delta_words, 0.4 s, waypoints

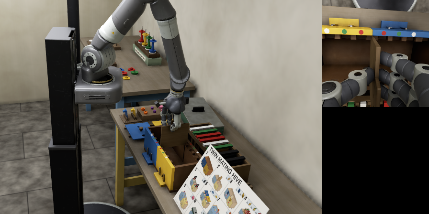R 106 846 1531, -4 99 10, -35 -11 93, 0, tips 0 -13 175, 30 11 178, 0 11 178, -30 11 178. Base. Camera 1083, 3 44 90, 100 -6 0

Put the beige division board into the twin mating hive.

R down 57 close 1t500518491i500491496m500491496r500491496 B500500500
